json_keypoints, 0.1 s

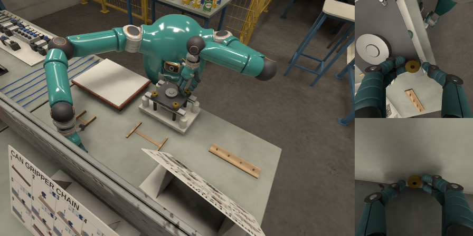R 615 -447 20, 28 -10 -96, 33 94 0, 34, tips 0 -26 145, 12 25 146, -12 26 146. L 326 47 154, 1 1 -100, -50 87 0, 35, tips 0 26 145, 12 -26 147, -12 -25 146. Base. Camera 973 -88 765, -61 10 -79, 5 100 8
{"right": {"points": [581.9, -434.8, 134.4, 606.2, -472.3, 19.8, 624.3, -421.3, 19.7], "thumb": [0.0, -25.8, 144.8], "index": [11.5, 25.0, 145.6], "middle": [-11.5, 25.8, 146.4]}, "left": {"points": [325.1, 46.6, 273.6, 312.1, 71.0, 153.7, 339.5, 23.7, 153.5], "thumb": [0.0, 26.2, 145.1], "index": [11.5, -25.7, 146.5], "middle": [-11.5, -25.2, 146.2]}, "base": [0.0, 0.0, 0.000]}

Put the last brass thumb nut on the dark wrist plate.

{"right": {"points": [581.7, -435.4, 132.3, 605.1, -474.7, 17.7, 624.3, -420.6, 17.5], "thumb": [0.0, -27.9, 145.1], "index": [11.5, 27.2, 147.6], "middle": [-11.5, 26.5, 147.0]}, "left": {"points": [325.5, 46.2, 273.6, 311.8, 71.7, 153.7, 340.5, 22.2, 153.5], "thumb": [0.0, 27.3, 145.1], "index": [11.5, -27.0, 146.5], "middle": [-11.5, -26.5, 146.1]}}
